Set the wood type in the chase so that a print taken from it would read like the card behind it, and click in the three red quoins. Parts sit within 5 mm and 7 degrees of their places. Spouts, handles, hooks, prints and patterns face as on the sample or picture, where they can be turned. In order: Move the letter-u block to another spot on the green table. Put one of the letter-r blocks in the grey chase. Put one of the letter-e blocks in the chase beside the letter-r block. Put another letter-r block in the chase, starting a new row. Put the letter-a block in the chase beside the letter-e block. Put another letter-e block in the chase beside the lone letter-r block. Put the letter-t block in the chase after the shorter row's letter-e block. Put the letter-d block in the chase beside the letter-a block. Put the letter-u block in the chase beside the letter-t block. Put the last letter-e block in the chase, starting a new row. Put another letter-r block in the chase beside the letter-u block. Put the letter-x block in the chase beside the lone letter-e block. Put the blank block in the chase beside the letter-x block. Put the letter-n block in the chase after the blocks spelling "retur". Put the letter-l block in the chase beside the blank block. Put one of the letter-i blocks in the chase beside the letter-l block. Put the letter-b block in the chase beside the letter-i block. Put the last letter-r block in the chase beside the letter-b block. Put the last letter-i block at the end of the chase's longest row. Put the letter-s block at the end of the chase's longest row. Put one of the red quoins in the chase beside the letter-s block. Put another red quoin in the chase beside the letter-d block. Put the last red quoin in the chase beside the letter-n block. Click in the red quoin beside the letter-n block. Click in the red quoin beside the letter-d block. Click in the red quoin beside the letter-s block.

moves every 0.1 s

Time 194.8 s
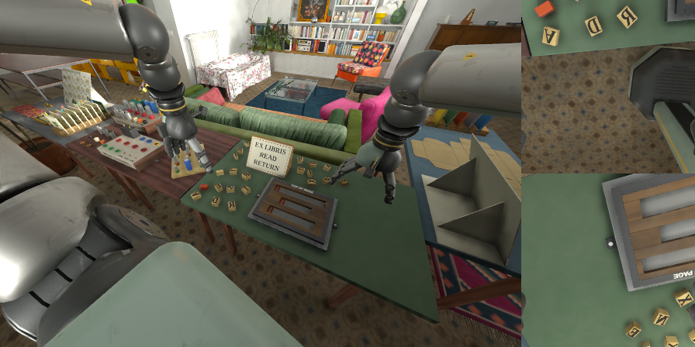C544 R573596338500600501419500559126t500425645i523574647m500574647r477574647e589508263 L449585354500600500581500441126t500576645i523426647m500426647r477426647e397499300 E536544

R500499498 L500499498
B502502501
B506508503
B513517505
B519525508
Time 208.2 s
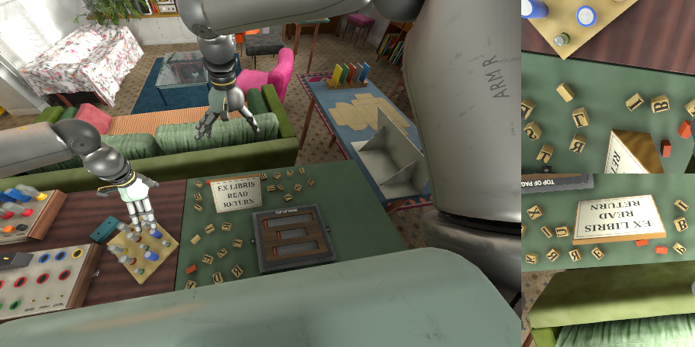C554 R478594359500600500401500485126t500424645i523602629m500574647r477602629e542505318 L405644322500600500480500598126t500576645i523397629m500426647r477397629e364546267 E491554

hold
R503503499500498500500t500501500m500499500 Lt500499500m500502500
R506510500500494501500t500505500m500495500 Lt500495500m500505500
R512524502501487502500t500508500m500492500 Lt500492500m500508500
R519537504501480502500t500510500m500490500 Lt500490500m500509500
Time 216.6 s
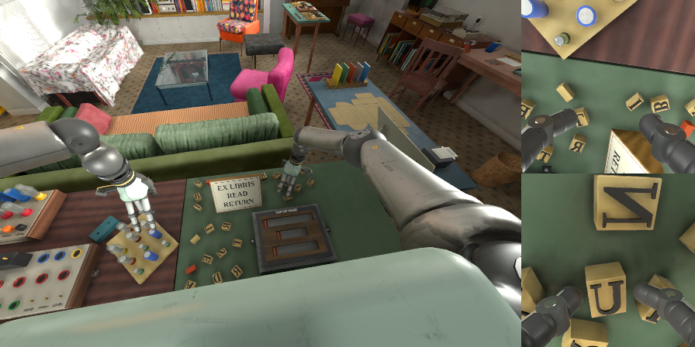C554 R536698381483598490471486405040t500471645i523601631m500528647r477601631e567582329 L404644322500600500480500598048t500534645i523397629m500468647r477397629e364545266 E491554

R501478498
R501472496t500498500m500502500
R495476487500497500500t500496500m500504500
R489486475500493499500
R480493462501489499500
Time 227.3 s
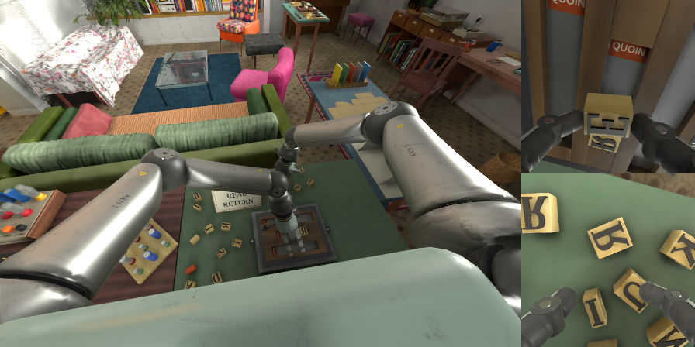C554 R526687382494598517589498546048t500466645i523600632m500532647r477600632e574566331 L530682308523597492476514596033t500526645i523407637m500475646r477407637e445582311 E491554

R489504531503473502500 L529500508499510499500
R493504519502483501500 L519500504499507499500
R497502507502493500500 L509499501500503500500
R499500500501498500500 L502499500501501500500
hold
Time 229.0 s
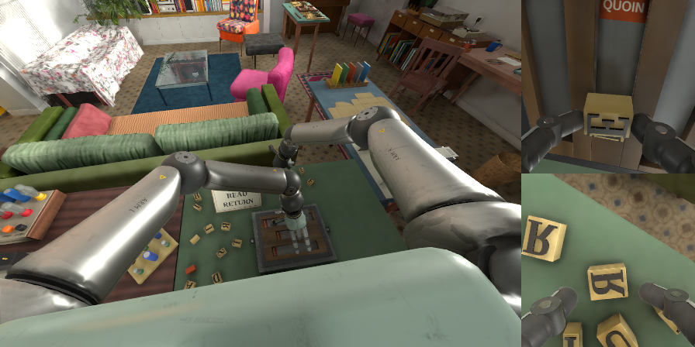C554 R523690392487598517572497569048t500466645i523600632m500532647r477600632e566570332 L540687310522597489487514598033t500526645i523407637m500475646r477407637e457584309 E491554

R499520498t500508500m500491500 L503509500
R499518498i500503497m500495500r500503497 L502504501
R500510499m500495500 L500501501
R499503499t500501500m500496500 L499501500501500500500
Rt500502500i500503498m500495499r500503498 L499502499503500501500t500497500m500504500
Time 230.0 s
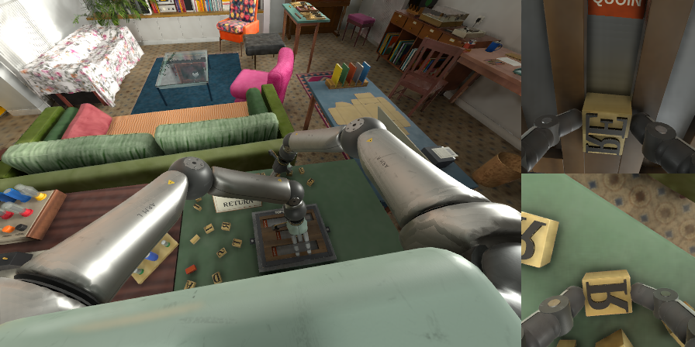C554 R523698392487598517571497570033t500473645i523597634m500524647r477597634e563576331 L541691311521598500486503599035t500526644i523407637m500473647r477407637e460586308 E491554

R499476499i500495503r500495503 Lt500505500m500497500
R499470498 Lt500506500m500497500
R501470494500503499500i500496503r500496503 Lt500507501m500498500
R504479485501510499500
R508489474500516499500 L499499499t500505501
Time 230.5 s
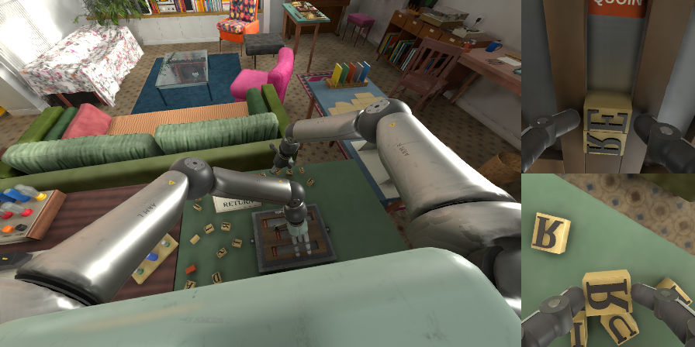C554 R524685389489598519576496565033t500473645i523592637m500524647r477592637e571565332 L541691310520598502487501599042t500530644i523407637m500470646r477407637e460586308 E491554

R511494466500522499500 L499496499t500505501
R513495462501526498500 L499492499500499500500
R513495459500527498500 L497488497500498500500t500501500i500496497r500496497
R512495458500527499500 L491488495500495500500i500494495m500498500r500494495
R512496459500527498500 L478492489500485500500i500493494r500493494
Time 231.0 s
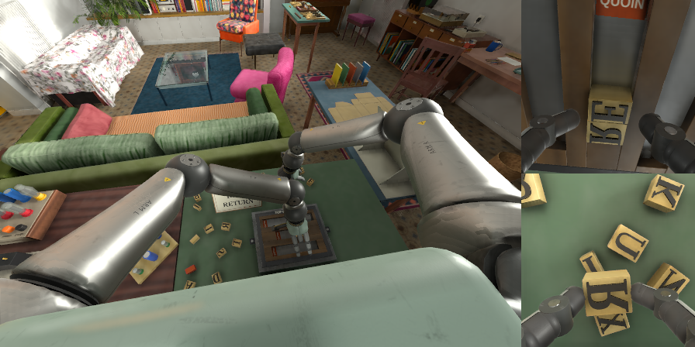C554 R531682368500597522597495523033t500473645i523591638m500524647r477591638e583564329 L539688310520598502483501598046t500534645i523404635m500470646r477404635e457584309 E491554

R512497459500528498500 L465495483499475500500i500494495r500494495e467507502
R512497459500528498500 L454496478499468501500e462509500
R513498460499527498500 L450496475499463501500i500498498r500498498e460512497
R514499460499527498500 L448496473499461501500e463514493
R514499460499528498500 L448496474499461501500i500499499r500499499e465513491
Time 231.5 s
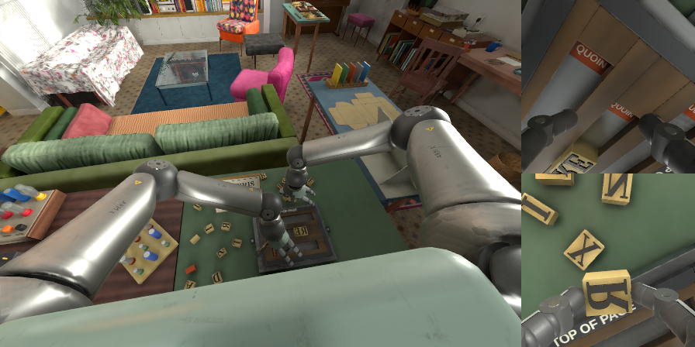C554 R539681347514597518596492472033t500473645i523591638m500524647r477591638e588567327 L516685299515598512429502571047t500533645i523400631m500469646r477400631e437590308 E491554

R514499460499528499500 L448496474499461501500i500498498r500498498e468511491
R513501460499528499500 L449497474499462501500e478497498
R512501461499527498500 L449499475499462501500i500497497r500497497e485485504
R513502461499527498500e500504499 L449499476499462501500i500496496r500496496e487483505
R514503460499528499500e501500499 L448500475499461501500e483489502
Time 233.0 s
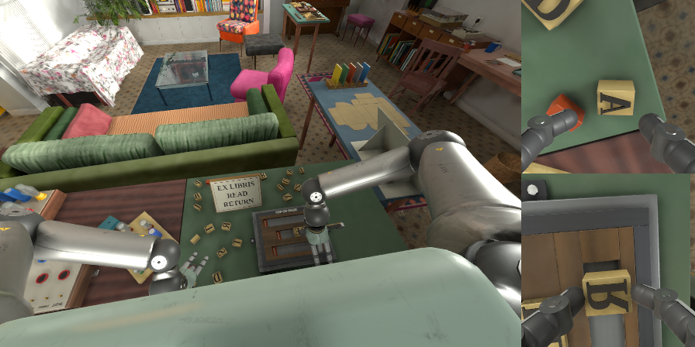C554 R556685299522597489514486402033t500473645i523591638m500524647r477591638e600576320 L435688262488599506472503404047t500533645i523400632m500469646r477400632e376588274 E491554

L495501497500496500500e489501483
hold
hold
hold
hold
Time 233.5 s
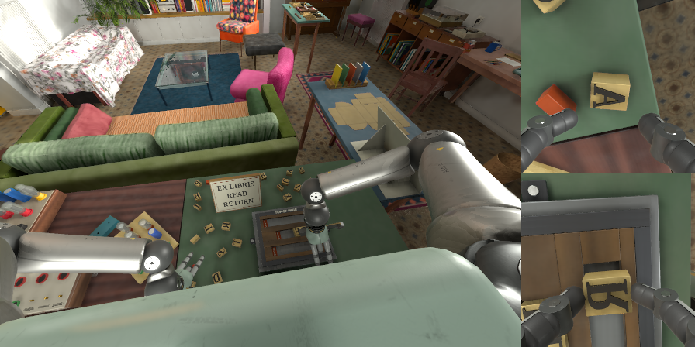C554 R556685299522597489514486402033t500473645i523591638m500524647r477591638e600576320 L434688261487599506476503403047t500533645i523400632m500469646r477400632e373589270 E491554

hold
hold
R501500499
L502500499
hold
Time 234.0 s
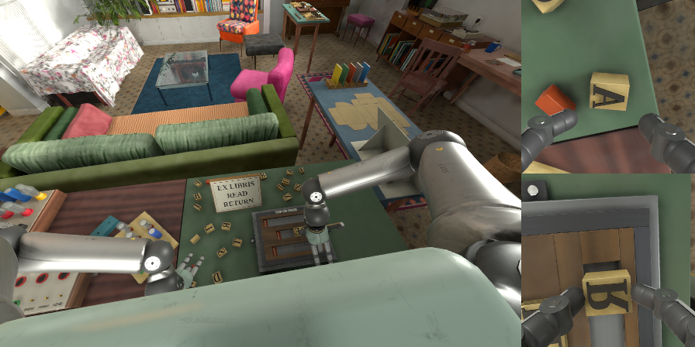C554 R556686299522597489514486402033t500473645i523591638m500524647r477591638e600576320 L434688261487599506476503403047t500533645i523400632m500469646r477400632e374589270 E491554

hold
L500499499
hold
R500502499 L500501499
R500507499501501499500 L500505499
R500509499 L500512499t500497500i500497497m500503500r500497497
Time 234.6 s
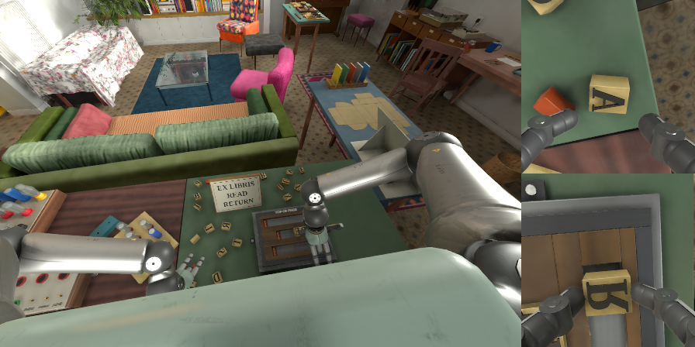C554 R556687299523597489513486402033t500473645i523591638m500524647r477591638e599578320 L434689261487599506476503403047t500533645i523400632m500469646r477400632e374589270 E491554

R500509499 L500520500t500493500m500506500
R500506500 L499520500501500499500m500509500
R500503501 L499514499i500497497m500504500r500497497
R500501501 L500507499t500495500m500504500
R501501500501500500500 Lt500498500i500497497m500502500r500497497
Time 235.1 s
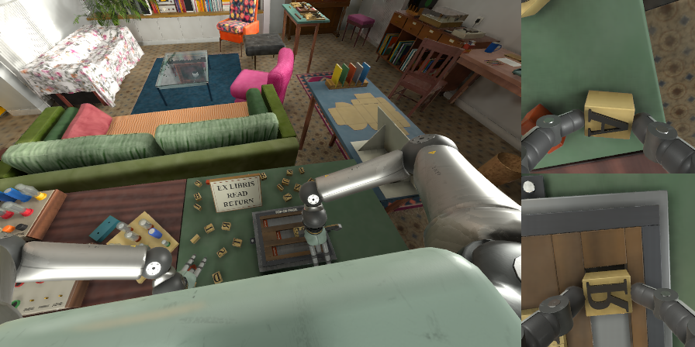C554 R556690300523597490513487402033t500473645i523591638m500524647r477591638e599579320 L434698262488599506476503403034t500527645i523401632m500475646r477401632e373591266 E491554

R502503499504500500500t500501500m500497499 Lt500498499i500499499m500505499r500499499
R502505497507500501500t500499500m500499500 Lt500497499i500501500m500506499r500501500
R502504497507500501500m500501500 Li500501501r500501501
R502502497506500501500t500499500
R502501497504500501500t500498500m500501500 L501492499i500499499r500499499
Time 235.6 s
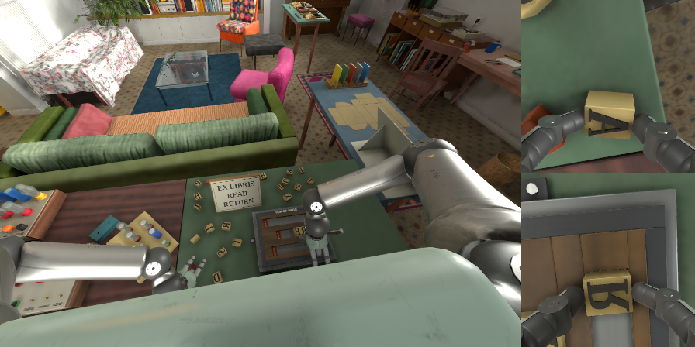C554 R557692299522598500513497401036t500473645i523591638m500526647r477591638e600581319 L434698262488599506476503403033t500527645i523404635m500476646r477404635e373591266 E491554

R502501498t500498500m500501500 L501481499
Rt500495500m500504500 L501474500e502492510
Rt500494500 L503471500500502501500i500502501r500502501
L511475504500509501500i500503502r500503502
Rt500495501 L523486511500518500500i500504503r500504503e528505535
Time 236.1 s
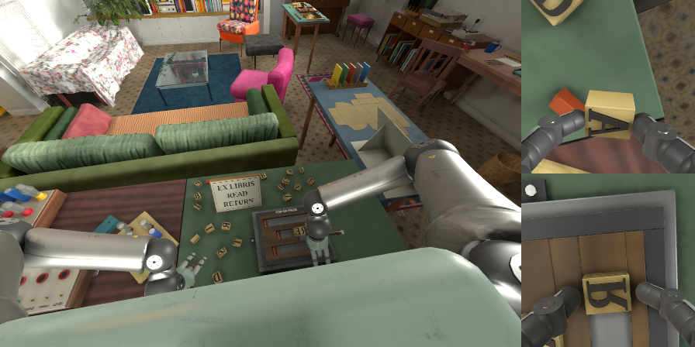C554 R557692299522598501513498401043t500469644i523591638m500530647r477591638e600581319 L436685263489599508470504405033t500527645i523406636m500476646r477406636e375589273 E491554

R501498500t500496501 L535493517501527500500e542503550
R501494500 L544495521501534500500e554496559
R501490501t500499500i500504497r500504497 L547496522501538500500e552492551
R501487503500501500500t500502500i500507495r500507495 L548495522501539499500e542493535
R502488513500505501500t500501500i500508494m500502500r500508494 L548495521501538498500e531494523
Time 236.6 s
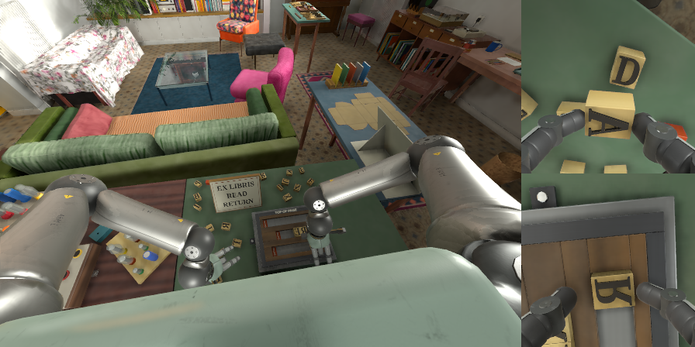C554 R557688300521598500512498401046t500466645i523596634m500530647r477596634e601579318 L461682275498599515415506448033t500527645i523408638m500476646r477408638e399588297 E491554

R503491528500509502500i500507495r500507495 L548496522501539498500
R505493543500513503500i500505496r500505496 L547497523500539498500
R507494553500517504500e515483495 L547499523500539498500
R508495557501518505500e511483497 L548499524500539497500
R508496558501518505500e505489499 L547499524500538497500
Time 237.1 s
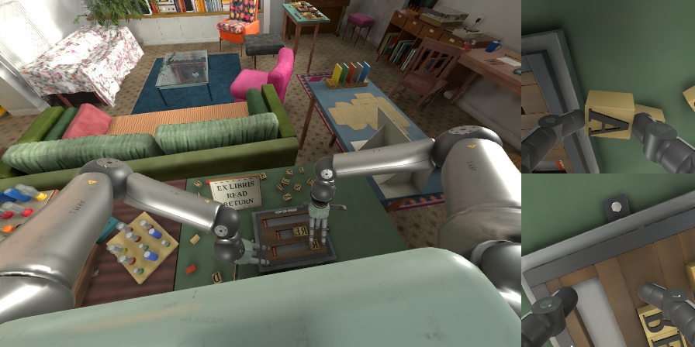C554 R561685327514599496483498401047t500467645i523602630m500532647r477602630e608570316 L488682288511599511402509519033t500527645i523408638m500476646r477408638e414584306 E491554

R508496558501519504500 L547500523500539498500
R508498556501518504500 L547501523499539498500e532489513
R508500556502518504500 L546502523499539498500e535488512
R508502557503519504500 L547503523499539497500e539490509
R507504557503518504500 L547503523499539498500e545490507
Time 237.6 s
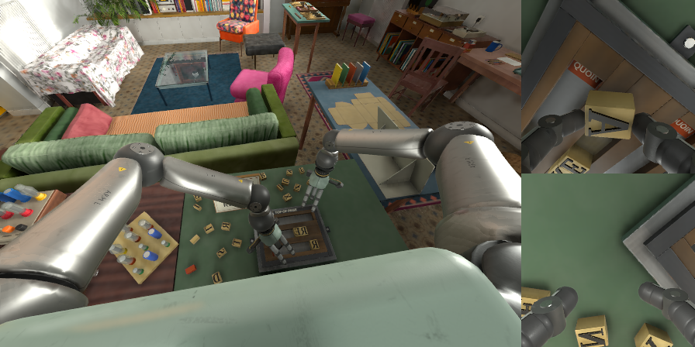C554 R565685356505600495453498412047t500467645i523602630m500532647r477602630e605569318 L512683299518598499435512575033t500527645i523408638m500476646r477408638e433579312 E491554

R507507556503518503500 L546503523499539498500e552490504
R507509550503516503500 L541502520499534498500
R505511538503512502500 L532501516500526499500
R503509523502508501500 L519501509500516499500e526503496
R501505510 L507500503500507499500e509507497
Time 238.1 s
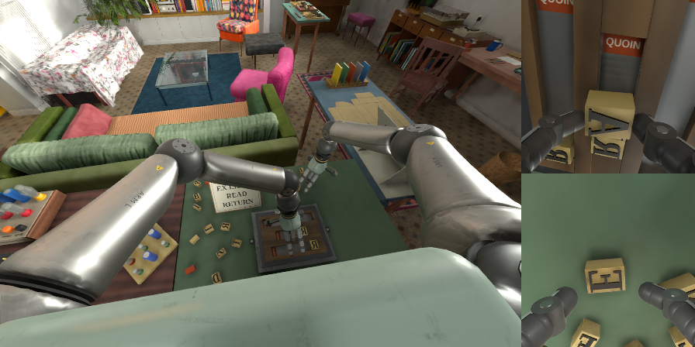C554 R568690380498600498432497427047t500467645i523602630m500532647r477602630e591576323 L532685309516598487485515598033t500527645i523408638m500476646r477408638e456575312 E491554

R499502501 L500500500501502500500e502506498
Le501504498
hold
hold
hold
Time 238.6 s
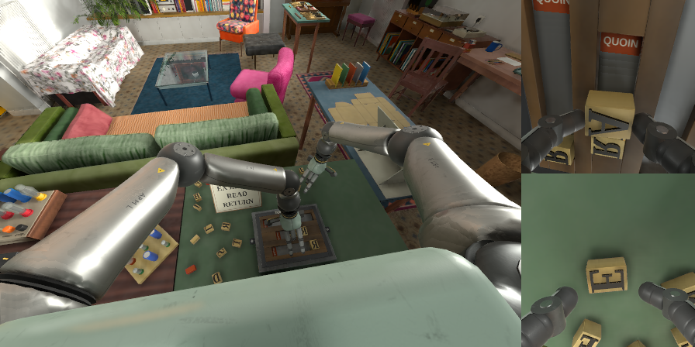C554 R569692381498600498431498427047t500467645i523602630m500532647r477602630e591577324 L533685309515598488486514598033t500527645i523408638m500476646r477408638e457577311 E491554

hold
hold
R499497498 L497498498
hold
hold
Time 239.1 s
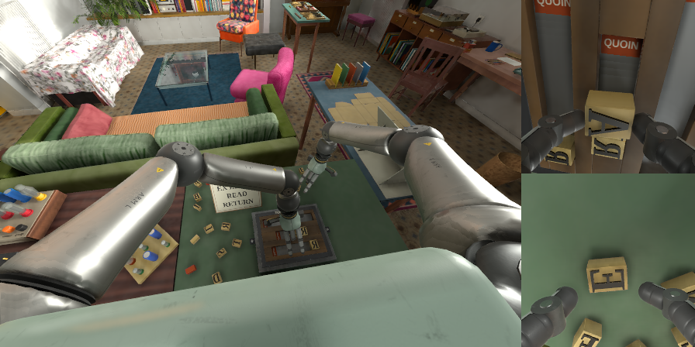C554 R569691381498600499431498427047t500467645i523602630m500532647r477602630e591576324 L532685309515598488486514598033t500527645i523408638m500476646r477408638e456577311 E491554

hold
R499501498 L501505500
R499505498t500502500m500498500 L502511500499501500500
R499511499t500505500m500494500 L503511499
R499516499t500505500 L504507499e505512495
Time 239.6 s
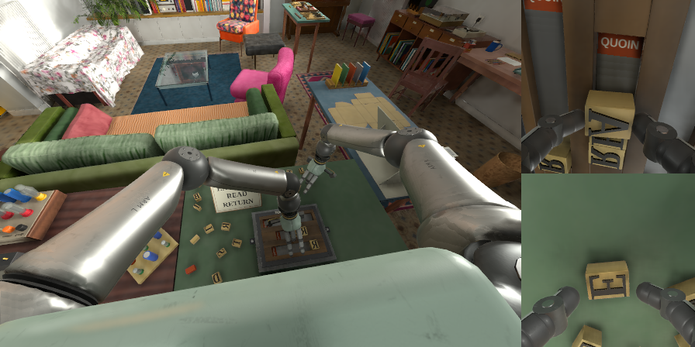C554 R569695381498600498431498427042t500469645i523602630m500529647r477602630e589578324 L534689309515598487487515598033t500527645i523408638m500476646r477408638e458580310 E491554

R499513498t500505500m500494500 L503504501e502510496
R499507498t500505500m500494500 L500502501e500507497
R499502498t500505500 L499500501502500500500
Rt500502500m500497499 L499501499503500500500t500498500m500504499
Rt500503499i500498502m500495498r500498502 L499504498505500501500t500499500m500502500
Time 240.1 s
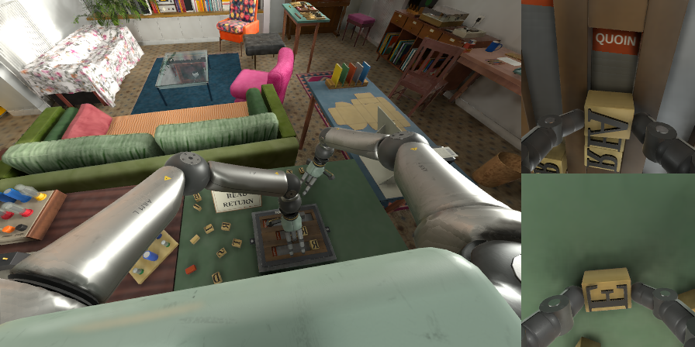C554 R569698381498600499431498427034t500473645i523602630m500524647r477602630e587581324 L534690310515598490487512598034t500527645i523408638m500475647r477408638e458583309 E491554

Rt500504499i500496503m500493498r500496503 L500505497507500501500t500501500m500501500e501507497
Ri500495504r500495504 L501503496507500501500m500500499e499510496
R499496499 L500502497506500500500t500502500m500500499e499508497
R500486499i500495504r500495504 L500502498503500500500t500502500m500499500
R500475498 Lt500505500m500497500
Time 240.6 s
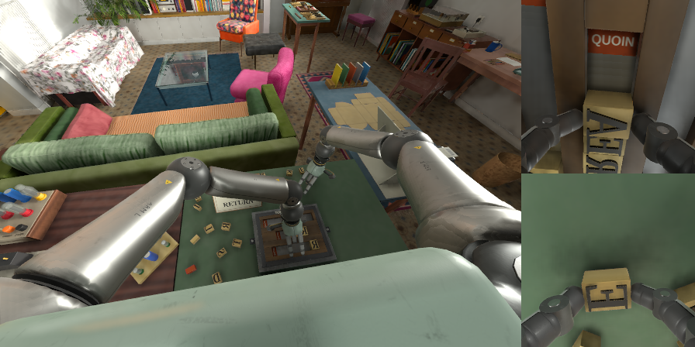C554 R569695381498600499432498427033t500473645i523596635m500524647r477596635e588580324 L535692310514599499487502599036t500527644i523408638m500473647r477408638e458586308 E491554

R500469497500501500500 Lt500507500m500496500
R498470495500503500500 Lt500508501m500497500
R496479486500510500500 Lt500507501m500499500
R494489477499517500500 L498499499t500507501
R493494469499523501500 L498496499
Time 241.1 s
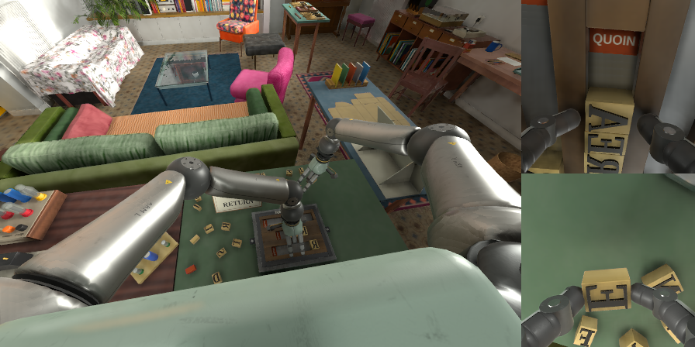C554 R567684374498600499419497442033t500473645i523593637m500524647r477593637e599573321 L535691310514599499487502599045t500533645i523408638m500471646r477408638e458586308 E491554

R491495464499526502500 L499492499
R491495461499528502500e524501484 L497488499t500499500i500496497m500499500r500496497
R491494461499529502500 L491485499i500493494m500498500r500493494
R490495461499529502500 L477484500500500501500i500492493r500492493
R490496463499528501500 L462483502500499502500i500493494r500493494
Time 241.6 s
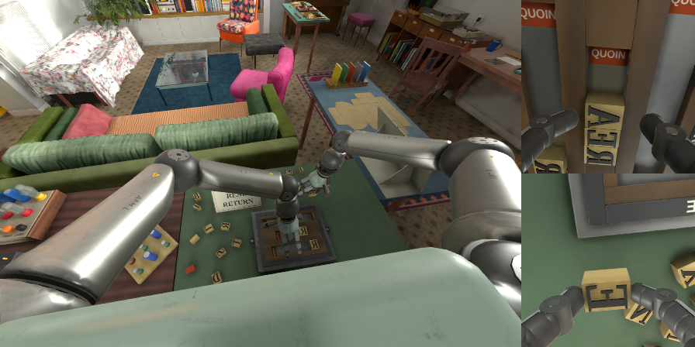C554 R562682354494600500401494492033t500473645i523593637m500524647r477593637e613574311 L527684310513599499487502599048t500534645i523402632m500469646r477402632e452582311 E491554

R490497462499528501500 L452480504500499502500i500495496m500499500r500495496
R490498462500528502500 L446478504500500502500
R491498462501528502500 L444478504500500502500
R491499461500529502500 L444478504500500503500
R491500462500529502500 L445480504500500503500e455477497
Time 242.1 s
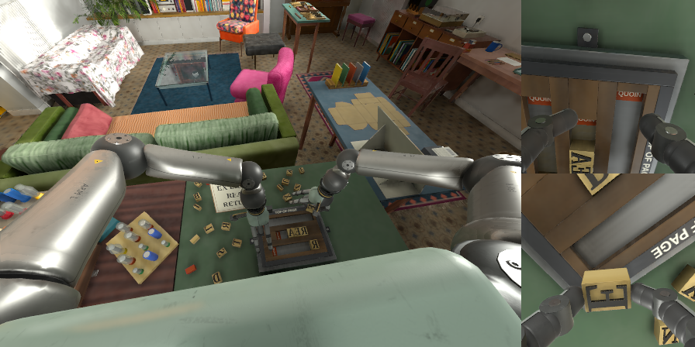C554 R557681333492600505411491545033t500473645i523593637m500524647r477593637e622576301 L498673313509600500486501599048t500534645i523398629m500469646r477398629e426573313 E491554

R491501462501529502500 L444481504500500503500
R491502462501528501500e506504491 L444482504
R491502462500528501500e502505494 L443484504499500502500
R489502462501528501500e501509495 L443485504500500503500
R490504461501528501500e498512496 L443485504500500503500
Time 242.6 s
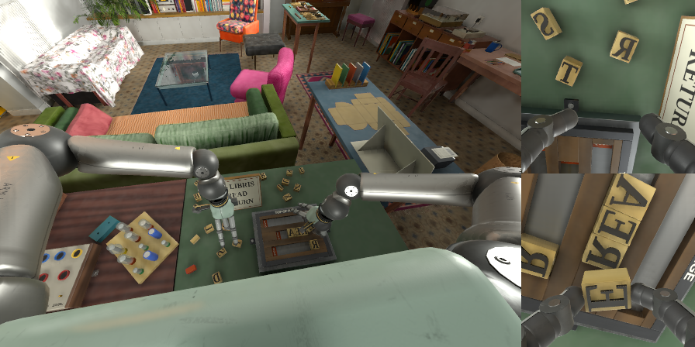C554 R553683313494599511447487584033t500473645i523593637m500524647r477593637e625579296 L467664316504600500486501599048t500534645i523398629m500468646r477398629e401561306 E491554

R491504462501529501500 L444486504500499503500
R491503464502527501500 L445487504500499503500
R493504470501522500500 L448489503
R495503479501516500500 L455490503500500502500
R497502489501509500500 L469493502
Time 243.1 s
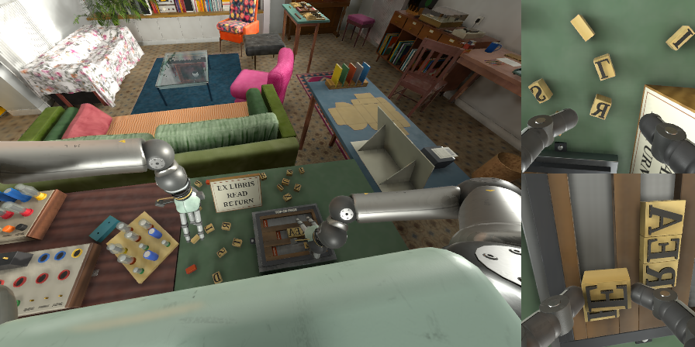C554 R549685298498599515485484598033t500473645i523593637m500524647r477593637e623587295 L440658319500600500485500599048t500534645i523398629m500468646r477398629e381554292 E491554

R499502495500503500500 L485496501e493493493
L495498500
hold
hold
hold
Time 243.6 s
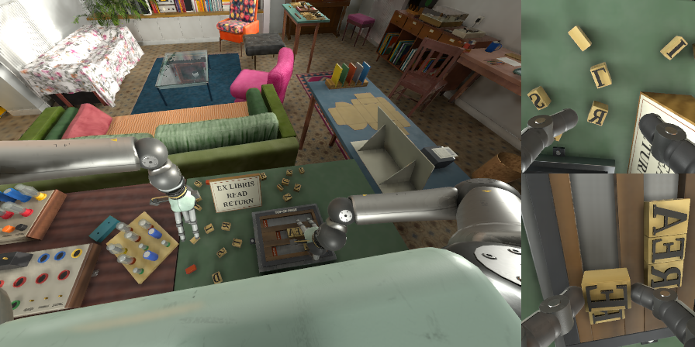C554 R549685297498599515486485598033t500473645i523593637m500524647r477593637e622588295 L437657319500600500485500599048t500534645i523398629m500468646r477398629e378552289 E491554

hold
hold
hold
R500500500
hold
hold
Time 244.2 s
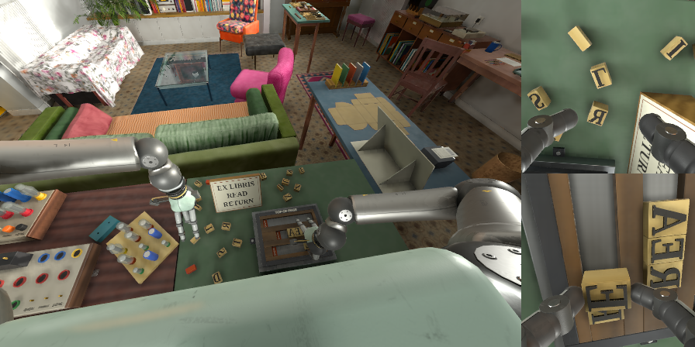C554 R549686298498599515486485598033t500473645i523593637m500524647r477593637e622588295 L437657319500600500485500599048t500534645i523398629m500468646r477398629e379552290 E491554

hold
R501505499
R503510499
R504510499
R505507499
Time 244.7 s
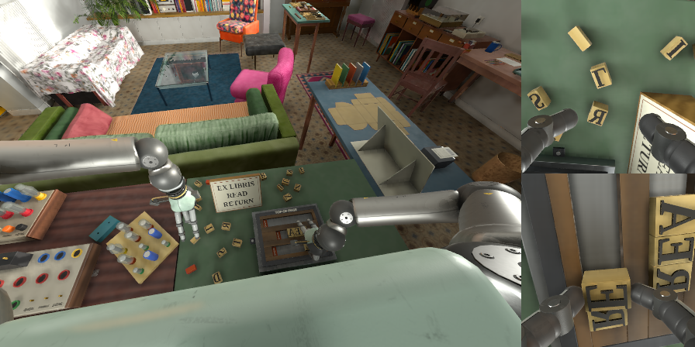C554 R550689298498599515486485598033t500473645i523593637m500524647r477593637e623589293 L437657319500600500485500599048t500534645i523398629m500468646r477398629e379552290 E491554

R503504499
R501502497
R501501497499500500500
R501501498497500499500m500496499
R500503500495500499500t500501500m500498500
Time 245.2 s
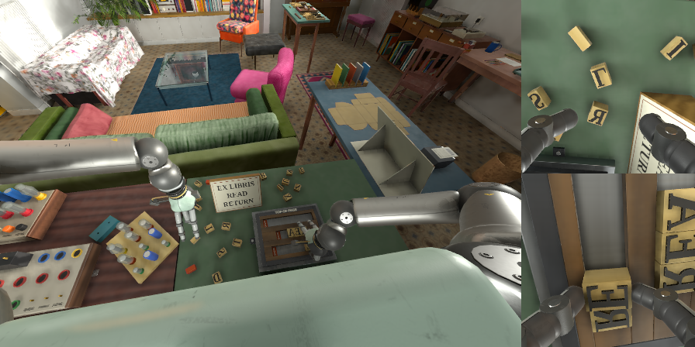C554 R551691297499599512486488598033t500474645i523593637m500525647r477593637e623589293 L437657319500600500485500599048t500534645i523398629m500468646r477398629e379552290 E491554

R500504502493500499500t500499500m500499500
R500503502493500499500m500500499
R500501501494501499500t500498500
R500500500t500498500m500501500
Rt500496500m500503500
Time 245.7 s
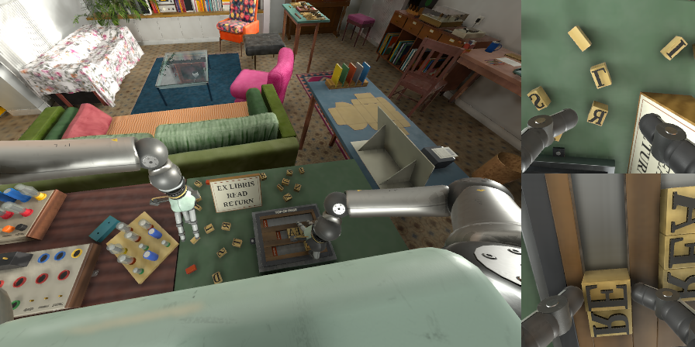C554 R551692298500600502486498599037t500471645i523593637m500526647r477593637e620589296 L437657319500600500485500599048t500534645i523398629m500468646r477398629e379552289 E491554

Rt500495500i500503498m500505500r500503498
Rt500497500i500506495r500506495
Ri500507494r500507494
Ri500504497r500504497
R500495499i500503498r500503498
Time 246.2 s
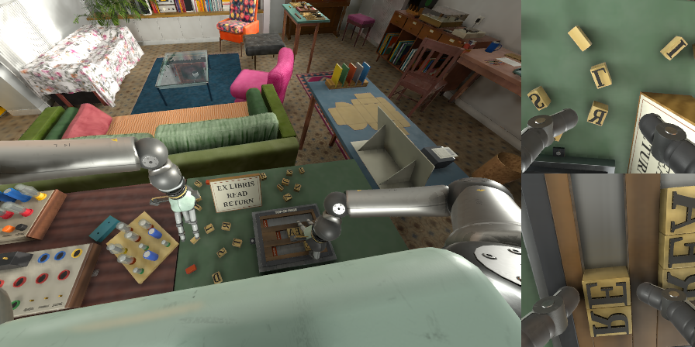C554 R551692298500600503486498599044t500468645i523598633m500530646r477598633e620590296 L437657319500600500485500599048t500534645i523398629m500468646r477398629e379552290 E491554

R500491499500499500500i500504496r500504496
R498488499500498500500i500503497r500503497
R493487500500497500500t500498500i500504496m500502500r500504496
R479490501500491500500i500503498r500503498e480505519
R465493501500485499500e465512529
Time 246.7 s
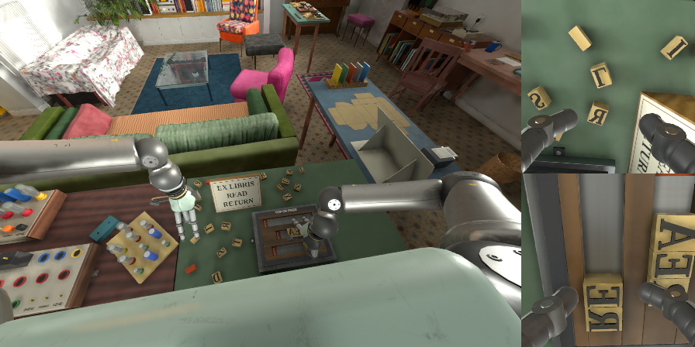C554 R545686299500600503476497597047t500467645i523600632m500532646r477600632e617589301 L437657319500600500485500599048t500534645i523398629m500468646r477398629e378552290 E491554

R453494501500480499500i500504496r500504496e451511538
R447494502500477500500e440500545
R445495502501475500500i500502498r500502498e433489547
R446496502501475500500e432488538
R447498502500476500500e434489527
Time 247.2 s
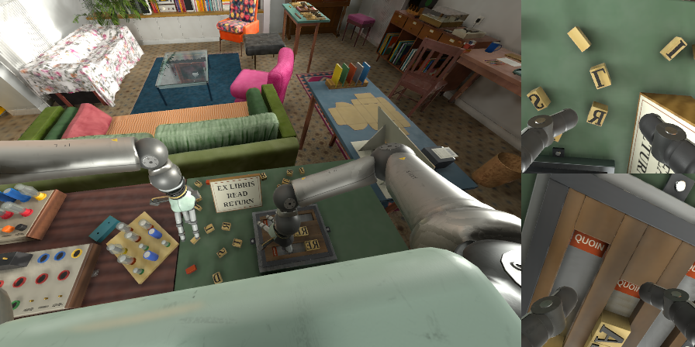C554 R516684300499600503436497577048t500466645i523603629m500532646r477603629e585589322 L437657319500600500485500599048t500534645i523398629m500468646r477398629e379552289 E491554

R447500501500476500500e436489520
R447501502500476500500e442494511
R446503502500476500500e446499504
R447505502500477501500e450501499
R448508502500477501500e452501496
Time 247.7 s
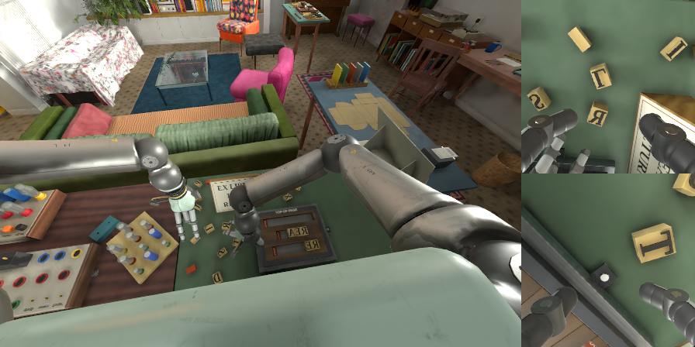C554 R486686302498600502409497541048t500466645i523603629m500532646r477603629e552586327 L437657319500600500485500599048t500534645i523398629m500468646r477398629e379552289 E491554

R459511502500481501500
R471512501500486501500 L502499499
R486509500500493501500
R496505499
R501501499500500500500
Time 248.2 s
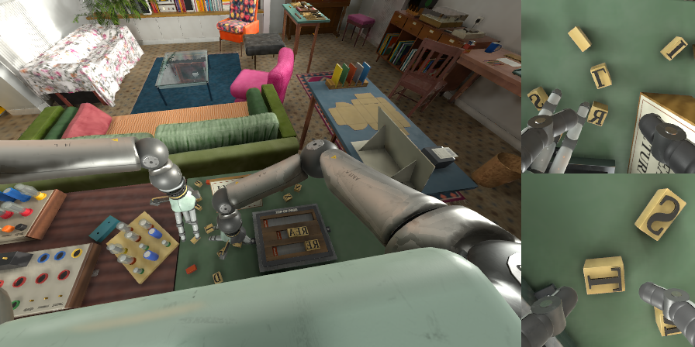C554 R475691302497600501403497524048t500466645i523603629m500532646r477603629e540588325 L438657319500600500485500599048t500534645i523398629m500468646r477398629e379552290 E491554

hold
hold
R501500499
hold
hold
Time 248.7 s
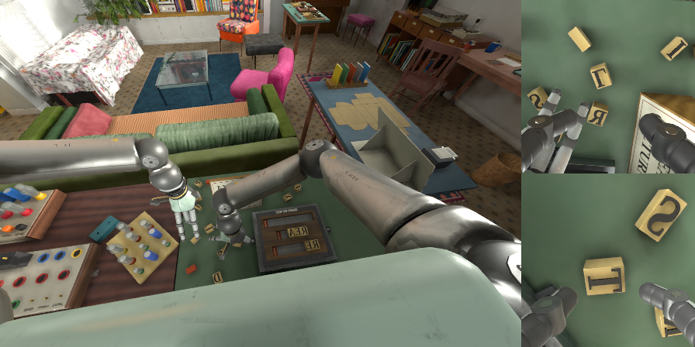C554 R475691302498600501403497524048t500466645i523603629m500532646r477603629e539588324 L438657319500600500485500599048t500534645i523398629m500468646r477398629e379552290 E491554

R502499499
R503499499
hold
hold
hold
R501502499
